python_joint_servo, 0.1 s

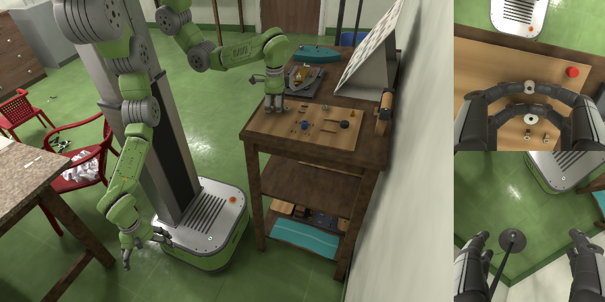R joints 68 -36 41 76 150 98 29, 175 -430 690, 0 0 -100, 60 80 0, 126, tips 18 -74 147, 18 74 147, -18 74 147, -18 -74 147. L joints -6 -34 60 86 122 145 48, 388 167 873, 0 0 -100, -18 98 0, 11, tips 18 13 130, 18 -14 130, -18 -6 130, -18 6 130. Torso joints 735. Base. Camera 692 -651 1483, -42 61 -67, 88 45 -14
right.servo_j([1.183, -0.620, 0.714, 1.333, 2.618, 1.715, 0.512])
right.gripper.move(0.126)
right.move_thumb(0.018, -0.074, 0.147)
right.move_index(0.018, 0.074, 0.147)
right.move_middle(-0.018, 0.074, 0.147)
right.move_ring(-0.018, -0.074, 0.147)
left.servo_j([-0.098, -0.593, 1.040, 1.502, 2.133, 2.534, 0.844])
left.gripper.move(0.011)
left.move_thumb(0.018, 0.013, 0.130)
left.move_index(0.018, -0.014, 0.130)
left.move_middle(-0.018, -0.006, 0.130)
left.move_ring(-0.018, 0.006, 0.130)
torso.move(0.735)
base.move(0.000, 0.000, 0.000)

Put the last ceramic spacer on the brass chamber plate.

left.servo_j([-0.052, -0.616, 1.155, 1.443, 2.069, 2.613, 0.725])
left.gripper.move(0.000)
left.move_thumb(0.018, 0.006, 0.126)
left.move_index(0.018, -0.001, 0.124)
left.move_middle(-0.018, 0.004, 0.123)
left.move_ring(-0.018, -0.004, 0.123)
